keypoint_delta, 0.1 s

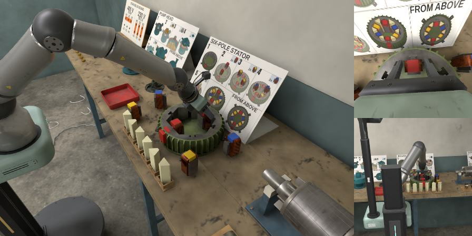R 96 569 759, 49 82 30, 52 0 -85, 58. Camera 656, -2 62 79, 100 3 0

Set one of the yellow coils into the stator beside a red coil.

R490463502489505499499501505
